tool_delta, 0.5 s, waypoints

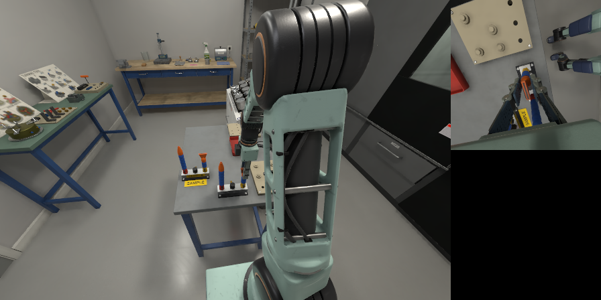R 89 544 453, 0 100 -1, 11 -1 -99, 24. Base. Camera 663, 0 67 75, 100 0 0

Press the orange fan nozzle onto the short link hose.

R499500518500500501476 B500500500
